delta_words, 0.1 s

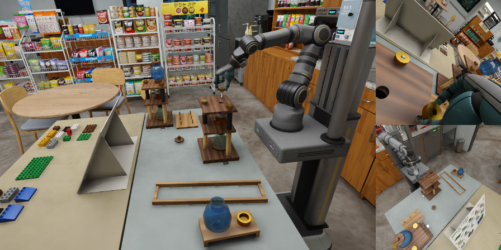R 141 323 981, 0 100 -1, -95 0 32, 14, tips 13 21 104, 13 58 105, 5 37 53. Base. Camera 615, -2 46 89, 100 5 0

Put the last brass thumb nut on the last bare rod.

R down 2 tipnear 1 close 14t501511497i502489497m500500500 B500500500
